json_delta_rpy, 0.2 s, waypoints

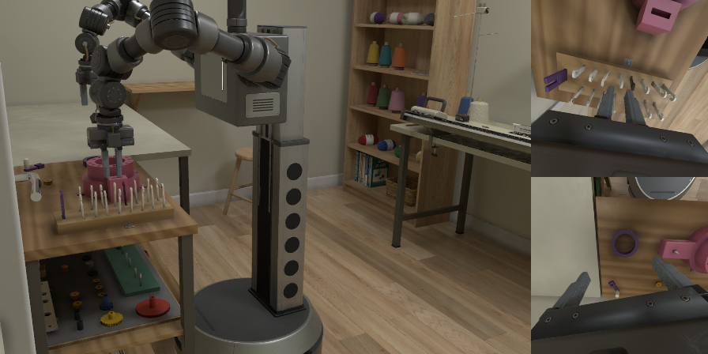R 458 -329 219, 0 0 -100, -23 97 0, 110. L 517 227 125, 0 0 -100, -100 2 0, 19. Base. Camera 807 1631 531, -45 -85 -29, -88 47 2

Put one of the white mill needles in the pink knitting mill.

{"right": {"position": {"x": -0.3, "y": 0.2, "z": 0.3}}, "left": {"position": {"x": 0.9, "y": -0.8, "z": -7.2}, "rotation": {"roll": 0.0, "pitch": 0.0, "yaw": -0.2}}, "base": {"forward": 0.2, "left": 0.0, "turn_left": 0.0}}
